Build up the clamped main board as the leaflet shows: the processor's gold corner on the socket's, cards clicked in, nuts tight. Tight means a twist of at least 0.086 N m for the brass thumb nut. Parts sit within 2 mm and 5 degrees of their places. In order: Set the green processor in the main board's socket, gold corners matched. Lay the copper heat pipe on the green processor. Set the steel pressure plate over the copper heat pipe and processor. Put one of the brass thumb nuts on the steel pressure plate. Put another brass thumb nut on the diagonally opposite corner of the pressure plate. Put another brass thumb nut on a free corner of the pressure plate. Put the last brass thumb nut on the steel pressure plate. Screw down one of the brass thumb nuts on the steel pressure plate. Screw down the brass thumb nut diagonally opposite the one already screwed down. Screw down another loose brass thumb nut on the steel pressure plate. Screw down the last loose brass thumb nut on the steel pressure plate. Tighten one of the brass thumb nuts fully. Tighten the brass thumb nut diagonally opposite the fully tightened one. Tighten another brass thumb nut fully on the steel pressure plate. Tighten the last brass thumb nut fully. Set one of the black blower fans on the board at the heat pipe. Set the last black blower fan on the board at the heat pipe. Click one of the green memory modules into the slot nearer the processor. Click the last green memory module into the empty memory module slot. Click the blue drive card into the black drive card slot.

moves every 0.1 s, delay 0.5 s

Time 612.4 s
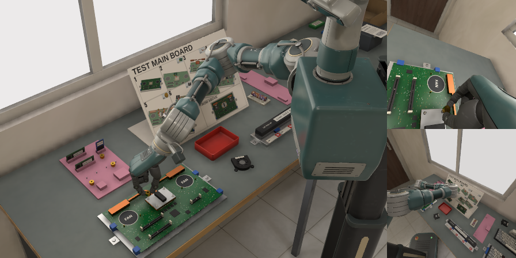C538 R463730473504600496403503477003t515534624i516559626m507544566r490542559l479540554e521670557

R501504499500523501500
R502502498500535500500t501505499m499500501e487522476
R502501498501544500500
R502500498501548500500t502506499i500494498
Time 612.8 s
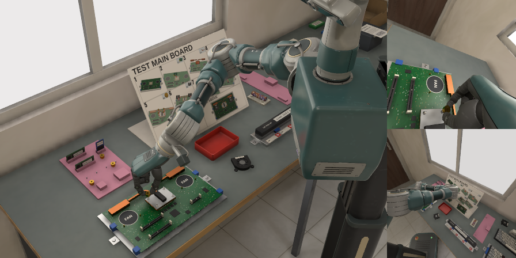C538 R463731474496600496403496477003t515534624i516559626m507544566r490542559l479540554e524672557

R502499498500547500500t503508498m500501499r500500499l500501499
R502499498500537500500t503509497i501493497m500501498r500501498e488521464
R502499498501526500500i501492497m500500497l500501498
R501499499501514500500t503510497i502490497m500500497r500501498
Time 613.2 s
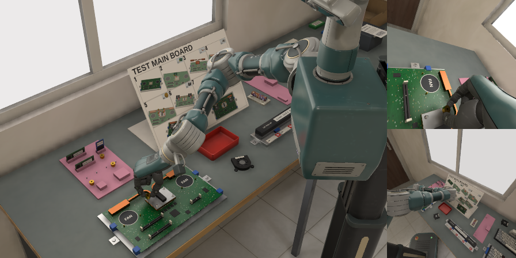C538 R463733474494600497400494507003t515534624i516559626m507544567r490542559l479540554e522679552

Rr500501498
R501499499l500500499
Rt503508498i501492497m500501499
Rt501505499i500495499
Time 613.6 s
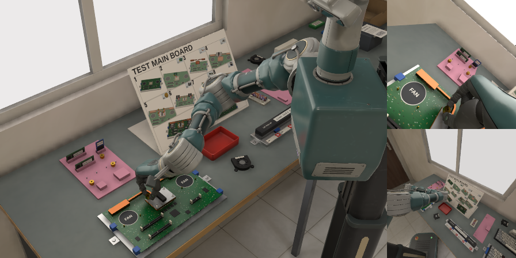C538 R464733473493600501423494564003t515534624i516559625m506544566r490542559l478541553e516691536

Rt500502500i500498500m500500501
Rt499500500i500501500m500499501l500500501
Rt500499500
Rt500498499i500501499
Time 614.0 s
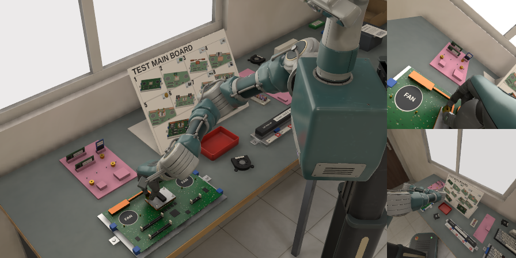C538 R464733473493600502432493573002t516534624i516558625m506544563r490543556l478541551e515693532

Rt501498500i500502500
Rt501498500i500502500
Ri500502500r500500501
Rt500499500m500500502r500499502l500500502
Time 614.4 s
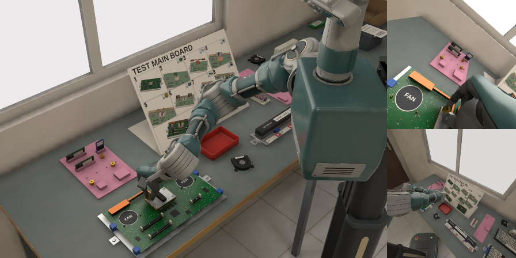C538 R464733473493600502431493573004t515533625i516560626m506545564r490543556l478541551e515692532

Ri499501500m500499507r500498506l501498505
Ri499501500m500499507r500499503l501499503
Rm500500504r500497504l501500502
Rm500500502r500498504l500500502
Rm500500502
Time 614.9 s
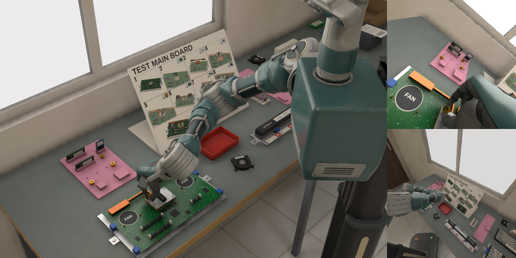C538 R464733473493600502431493572008t516531624i516562625m506544564r490543557l478541552e515692532

R501496499
R500492500m500500502r500501502l501500501
R498486501500497500500m500500502l501500501
R494482502500494500500
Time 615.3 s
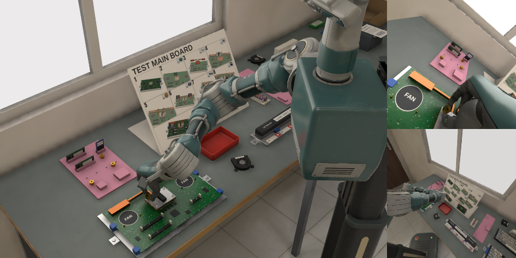C538 R464733473493600502431493573008t516530624i515564625m506543570r490540562l478540556e515692532

R484481507501485501500l500499501
R473485512501476501500e500473529
R465490517501469501500e506468537
R461494519501465501500e510469537
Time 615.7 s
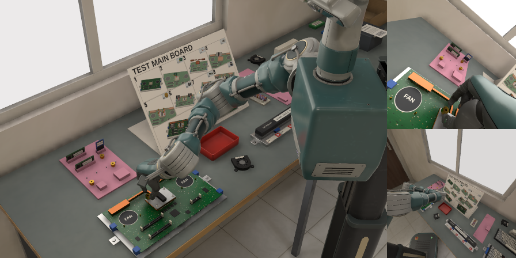C538 R464731473493600502431493572008t516530624i515564625m506543573r490540565l478540558e515692532

R459496519501463501500e511471532
R458498519501463500500
R457500520501463497500
R458502520501464495500
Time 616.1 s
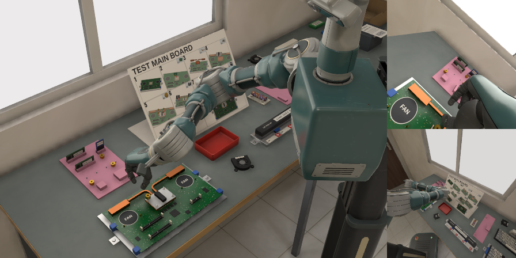C538 R455724477492600501415492552008t516530624i515564625m506543574r490540566l478539559e514685539

R461502518500467494500
R465503515498471495500e482481492
R472503512498477496500
R480502508498484498500
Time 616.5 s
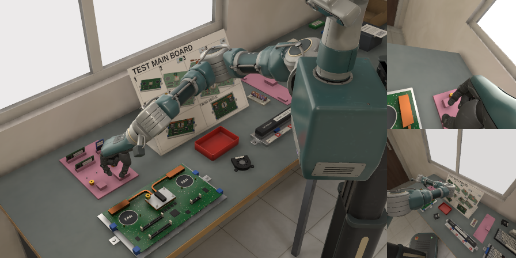C538 R438723485493600500400493503008t516530624i515564625m506543574r490540566l478539559e517673552

R490502503499490499500
hold
hold
hold
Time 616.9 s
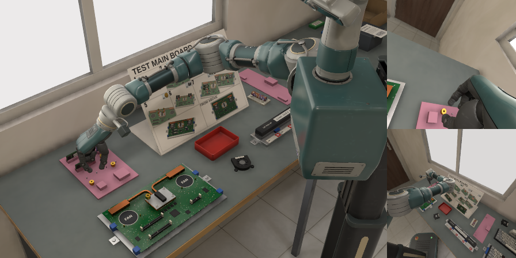C538 R422725493503600499409502459008t516530624i515564625m506543574r490540566l478539559e512665552

hold
hold
hold
R502500500
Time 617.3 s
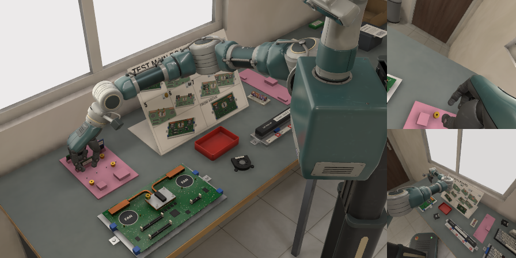C538 R418725495505600498414503448008t516530624i515564625m506543574r490540566l478539559e509664548

hold
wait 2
R501505498
R501513498
R501523498500500499500
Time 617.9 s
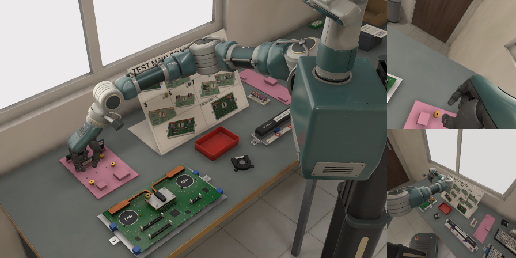C538 R418726495505600498414503449008t516530624i515564625m506543574r490540566l478539559e509664548

R501528498
R501527498
R501521499
R501513499
R501506499
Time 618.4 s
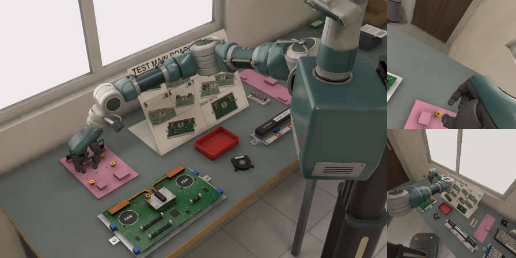C538 R418728495505600498414503449008t516530624i515564625m506543574r490540566l478539559e509665548

R501502499
hold
hold
hold
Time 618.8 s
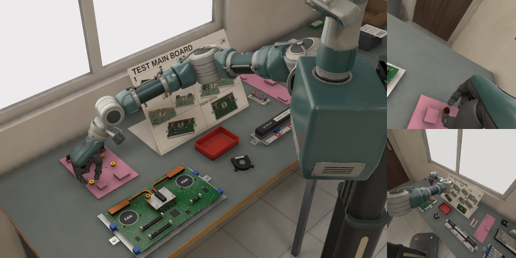C538 R418739494506600498414504448008t516530624i515564625m506543574r490540566l478539559e508670545

hold
hold
R501498499
hold
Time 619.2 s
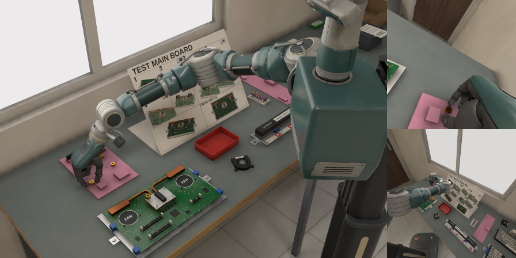C538 R418741495505600498414504449008t516530624i515564625m506543574r490540566l478539559e508671544

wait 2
Rt499504500i500495500
hold
Rt500504500i501495500
Rt500501500i500499500
Rt501505498i501495498r500500499
Rt501509497i501491497m500500497r500500497l501501498
Rt501510497i502489497
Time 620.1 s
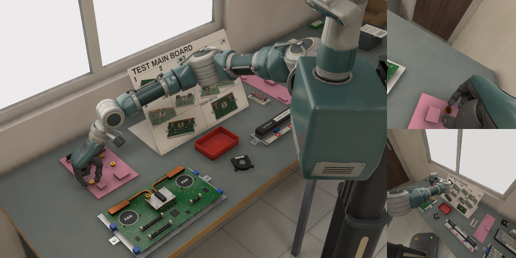C538 R418741495505600498414504449007t515531624i515563625m506543574r490540566l478539559e508671544

Rm500500497r500500497l501501497
Rm500500497r500500497
Rt501510497m500500497r500500497l500500498
Rm500500497r500500497l500500498
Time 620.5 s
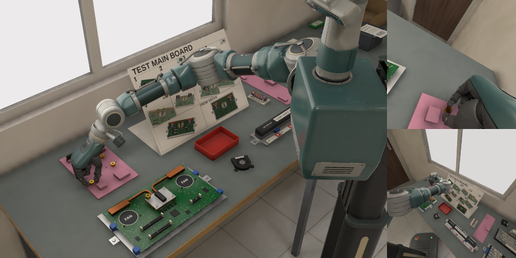C538 R418741495505600498414504449003t515533624i516560626m506543574r490540566l478539559e508671544

hold
Rm500500497r500501497l500501498
R501497499
R501494499
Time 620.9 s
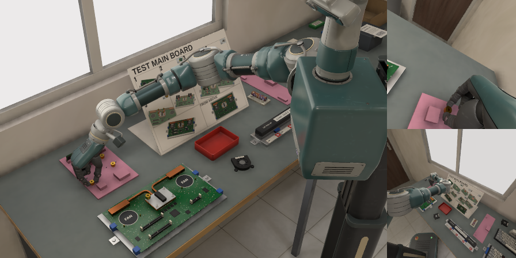C538 R418741495505600498414504449002t515534624i516559626m507543570r490540562l479540556e508671544

R501490499i501490496m500501498r500501498l500501498e499493503
R501485499
R503480498500500501500
R508478497500501502500m500501498r499501499
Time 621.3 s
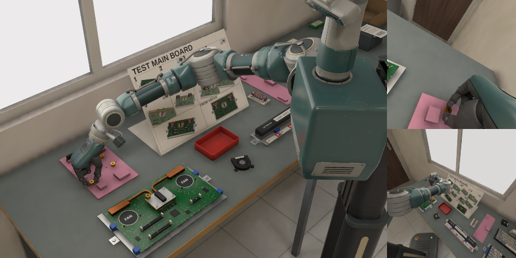C538 R418741495505600498414504449002t515534624i516559626m507543567r490540559l479540554e508671544

R519478494501503505500
R533479491501505509500
R546483486500506513500
R555488483499507514500
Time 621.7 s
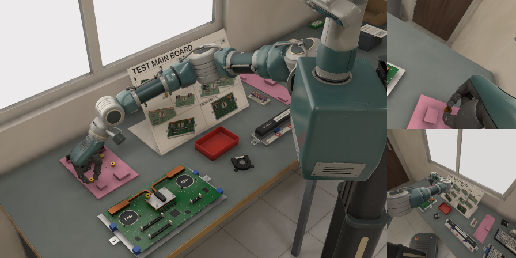C538 R418737495505600498414504449003t515534624i516558625m507544564r490542557l478542551e508668545

R559491481498508512500
R558493481498508508500
R556496481498508500500
R555499481498508492500
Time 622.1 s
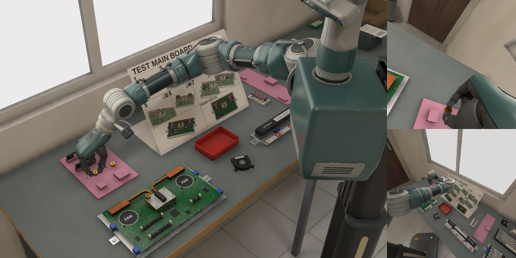C538 R425729493498600499412498452003t515534624i516558625m507545562r490542556l478542551e514665553

R553501482498507488500e506502502
R551503483499507486500e501502500
R544506486500506487500e499505497
R534510488500504490500e499507496
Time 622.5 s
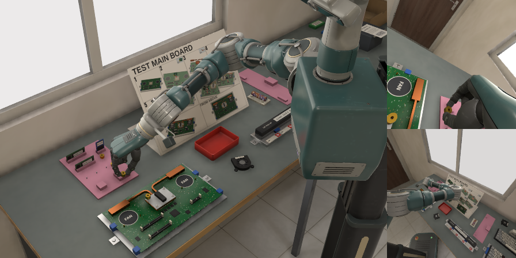C538 R448725486481598498409481462003t515534624i516558625m507545562r490542556l478542551e530669563

R521511492500503493500
R510509496
R504506498
R502503499
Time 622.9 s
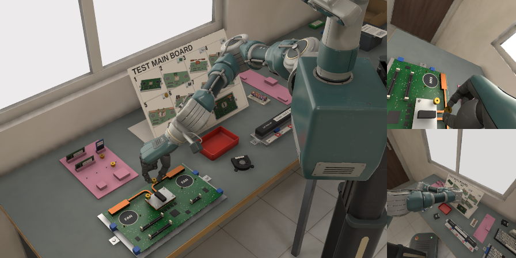C538 R470725479494600496404493473003t515534624i516558625m507545562r490542556l478542551e533672564

hold
hold
R501501498501500502500
R501503498502500504500
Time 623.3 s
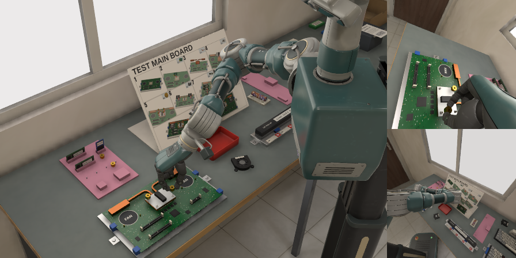C538 R481729476504600496403503478003t515534624i516558625m507545562r490542556l478542551e533674562

R501506498502500504500
R501507498502500504500
R501507499501503502500
R501506499500509501500
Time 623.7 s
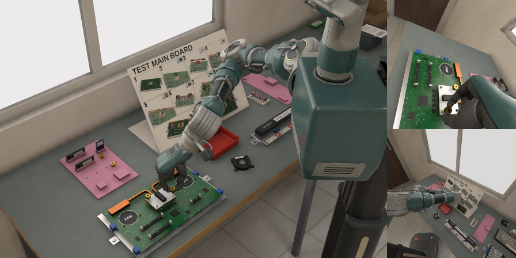C538 R481730476504600496403503477003t515534624i516558625m507545562r490542556l478542551e533675562

R501503499500520500500
R501502498500530500500
R501500498501538500500
R501500499501541500500e485531464
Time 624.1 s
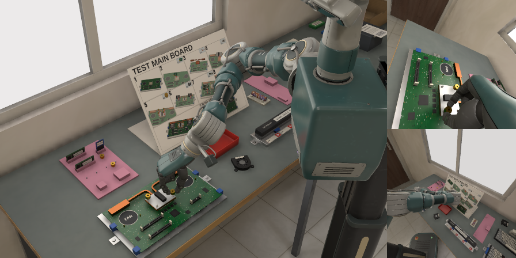C538 R481732475498600499403498478003t515534624i516558625m507545562r490542556l478542551e534677561

R501500499501541500500
R501499497500538500500e485522463
R501499493499527500500e466490479
R501499497501516500500e450457496
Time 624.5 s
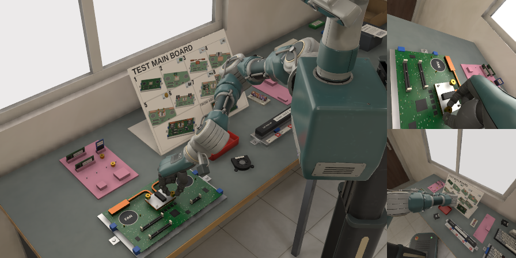C538 R481734475498600499401498510003t515534624i516559625m507545562r490542556l478542551e533684556

R501499502502511500500t503506498r500501500e459457501
R502499503501509499500i502488496e478476498
R502500501500505499500t501508498
Rt500505499i501493498m500500501
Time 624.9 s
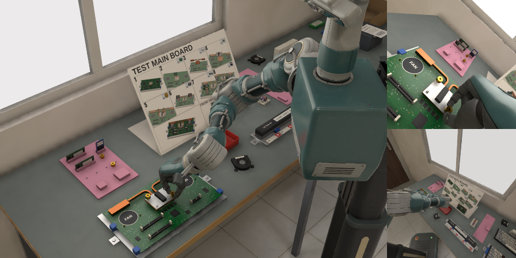C538 R481734474497600499421498561002t514535624i516560625m507545562r490542556l478542551e527696541

Rt499506499i501492498
Rt499508498i501491497
Rt500506498i501493498
Rt500501499i500498499
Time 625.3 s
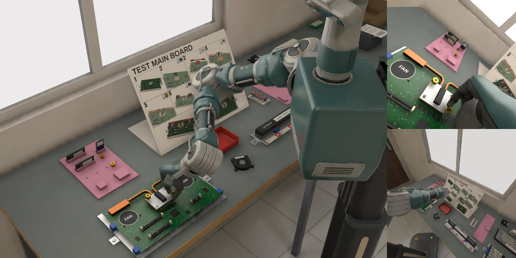C538 R480733475496600501431497572002t517535624i516559625m507545562r490543556l478542551e512683539

Rt500499500i500501500
Rt500498500i500501500
Rt500498500i500502500
Rt500498500m500500499
Ri500502500
Ri500501500
Rt499499500m500498504r500498503l501498502
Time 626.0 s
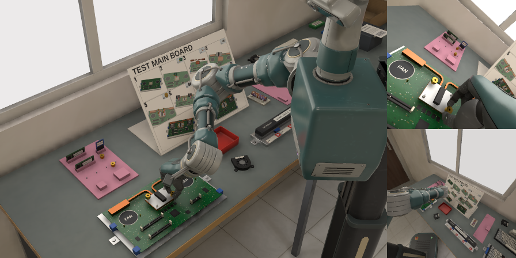C538 R481733475497600501431497573004t517533624i516560625m507545563r490543556l478542551e511683539

Ri500501500m500497506r500497504l500499503
Ri499501500m500500506r500498507l501498505
Rt499499500m500500504l500499503
Rr500499503l501498503
R501498499m499500502r500500502l501499503
R501495499m499500502r500500502e495492500
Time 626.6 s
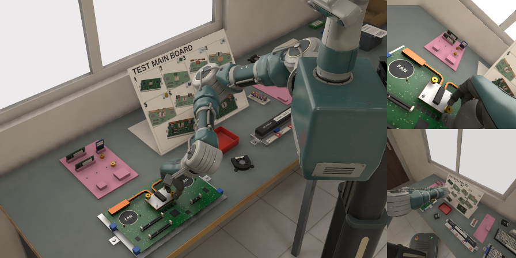C538 R481734475497600501431497573007t517531624i516563625m507545563r490543557l478542552e512683539

R500491500m500500502r500500502e492487501
R497486502500500501500m500500502l500500501e493485504
R493482506500499502500m500500502r500500501e497484510
R482482515499496505500m500500502e503479519
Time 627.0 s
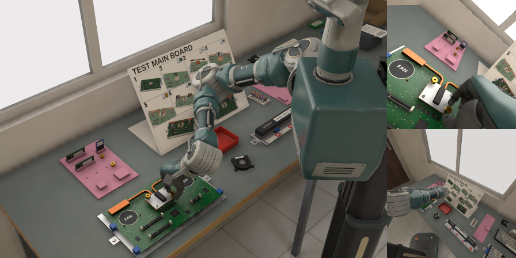C538 R481734475497600501431497572008t515530624i515564625m507543569r490540563l478539556e512683539

R471485525499494507500m500500502
R462489533500493509500m500501502
R457493536501492510500
R455497537501491507500e518478526
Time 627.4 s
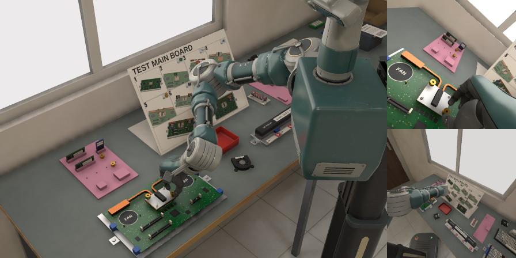C538 R480730476496600501431497572008t515530624i515564625m506543571r490540565l479539559e509679539

R454498537501491502500e515478522
R453500537501491496500e510479516
R453502537500492492500
R456503535498492490500
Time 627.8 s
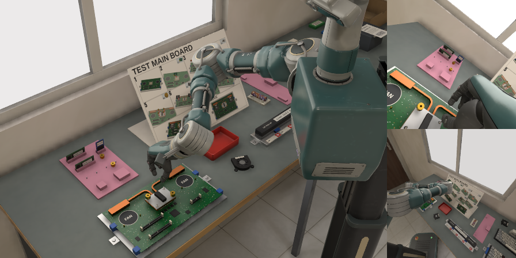C538 R468724485488599500427491567008t515530624i515564625m506543574r490540566l479539559e512670549

R462504530497493491500
R474503520497495494500
R485502511498497496500
R494501504
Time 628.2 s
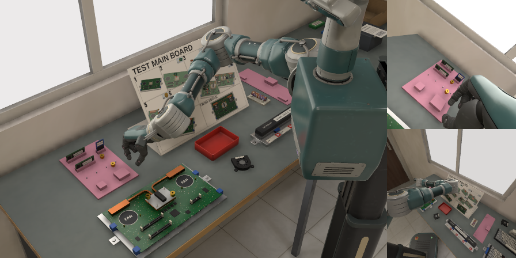C538 R449723501485599499419488557009t515530624i515564625m506544575r490540566l479539559e518661558

hold
hold
hold
hold
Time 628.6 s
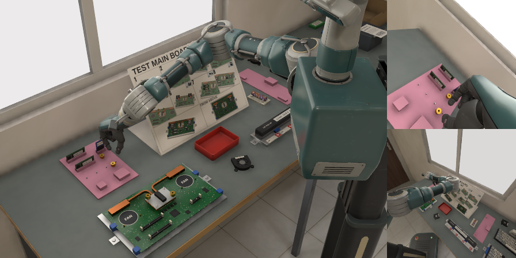C538 R433725514498600495413501549009t515530624i515564625m506544575r490540566l479539559e518657559

hold
R501501499
hold
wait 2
R502505499
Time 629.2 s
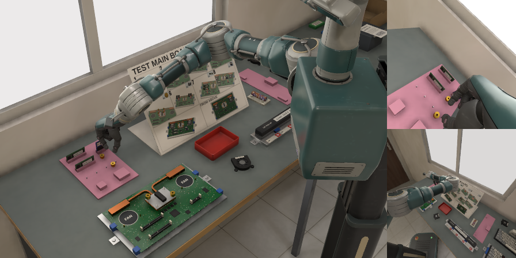C538 R431725515500600495413503548009t515530624i515564625m506544575r490540566l479539559e517657559

R502512499
R502522499
R501527498e497508495
R501527499e496508494
R500521499e498509495
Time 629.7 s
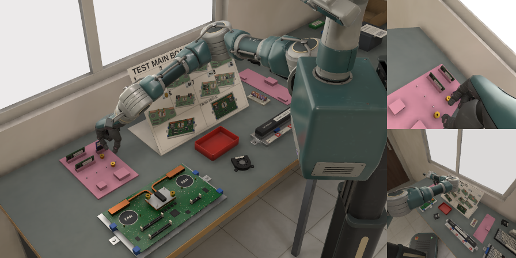C538 R431726515500600495413503548009t515530624i515564625m506544575r490540566l479539559e517658559

R501514499
R502507499
hold
hold
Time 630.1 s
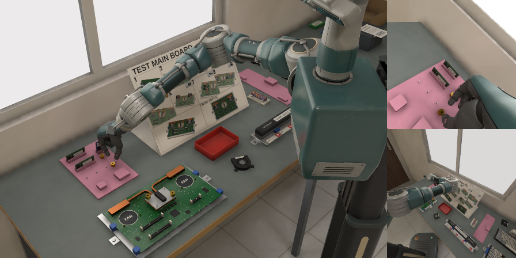C538 R432734515500600495413503548009t515530624i515564625m506544575r490540566l479539559e517661557

hold
hold
R500499499
hold
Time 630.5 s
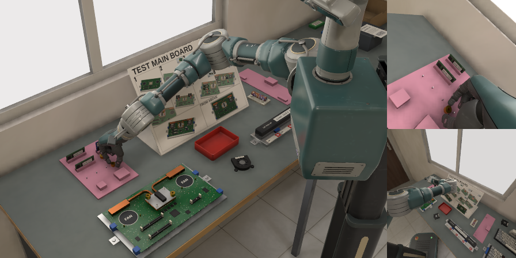C538 R432741515500600495412503548009t515530624i515564625m506544575r490540566l479539559e516663556

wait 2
Rt500504500i501495500
hold
Ri501495500
Rt500499500i500498500
R501499499t500503499i500495498m500500499r500500499
Rt500508498i501491497m500500497r500500497l500501498
Rt501511497i502491497l501500497
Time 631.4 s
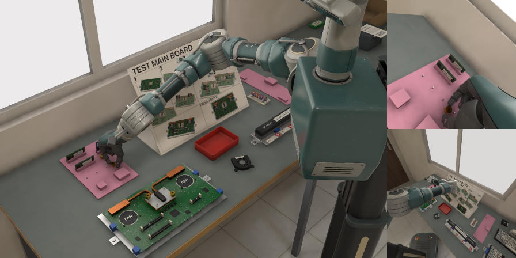C538 R432741515500600495412502548008t515531624i515563626m506544575r490540566l479539559e516663556

Rm500500497r500500497l501501497
Ri501491497m500500497r500500497l501501497
Rm500500497r500500497
Rm500500497r500500497l500500498
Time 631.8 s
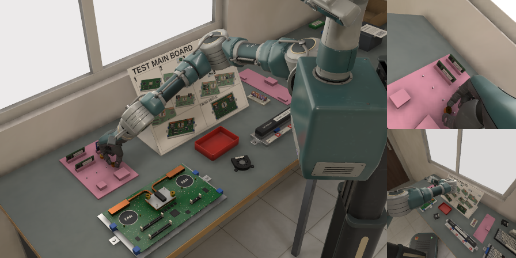C538 R432741515500600495412502548005t515532624i516559626m506544574r490540566l479539559e516663556

Rt501510497m500500497r500501497l500500498
hold
R501497499m500500497r500501498l500501498
R501494499
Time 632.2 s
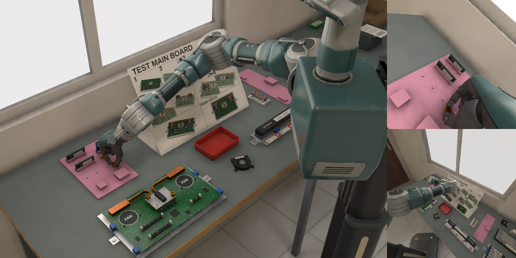C538 R432741515500600495412502548003t515533624i516558625m506544571r490540562l479540556e516663556

R501490499m500500497r500501498
R501485499
R502480498500499500500m500501498l500501499
R506478496501497501500r499501499
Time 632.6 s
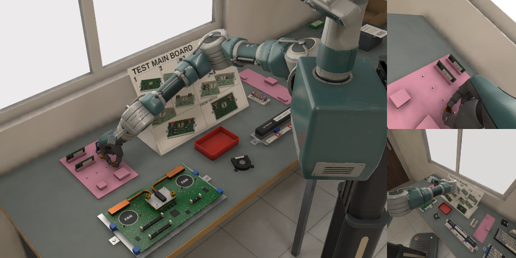C538 R432741515500600495412502548003t515534624i516558625m507544567r490541559l479540553e516663556

R515478489501493503500
R526478480502487505500
R536481473503482506500e518491515
R544487467503479506500e518492514
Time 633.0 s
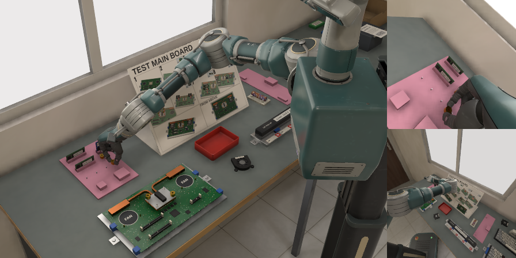C538 R432737515500600495413502548003t515534624i516558625m507544564r490542557l478541552e517662557

R547492464502477503500
R547496463501477500500
R545499464500478496500
R544503465500478493500
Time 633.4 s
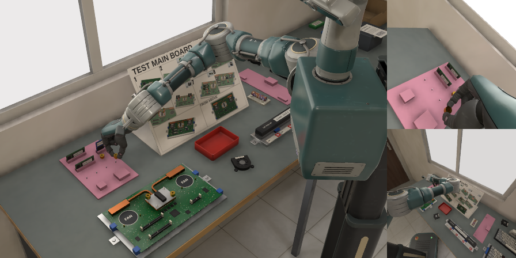C538 R437728511496600496408498539003t515534624i516558625m507545563r490542556l478542551e521659561

R538506471500481493500
R529509478499485494500e500499500
R518510485499491496500e498500499
R508508492500495498500
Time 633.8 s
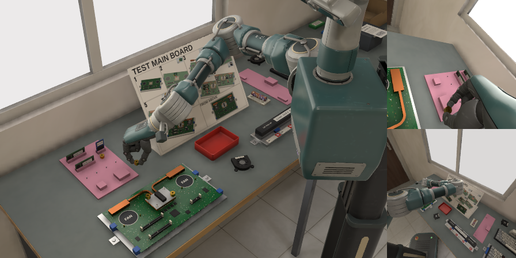C538 R456724497492600498401492508003t515534624i516558625m507545563r490542556l478542551e527657566

R504506497
hold
hold
R500500499
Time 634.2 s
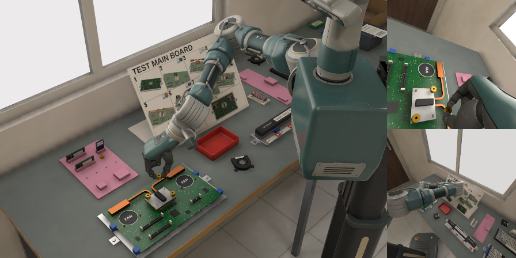C538 R472727485502600497402501481003t515534624i516558625m507545563r490542556l478542551e528657566

hold
R501501499500500502500
R501502499500500504500
R501504499499500505500
